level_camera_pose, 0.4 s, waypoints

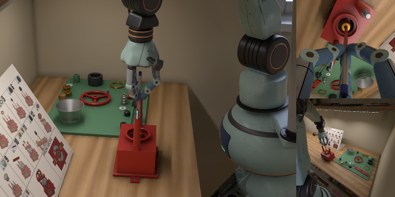R -3 481 1012, 1 100 1, -100 1 2, 2, tips 0 -10 146, 8 5 146, -7 4 146. Base. Camera 692, 2 44 90, 100 -4 0
R499620503501600501400501502002t500500500i500500500m500500500 B500500500

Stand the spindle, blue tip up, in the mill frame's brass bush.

R499626503501600501400501502000t500512494i485491490m516491490
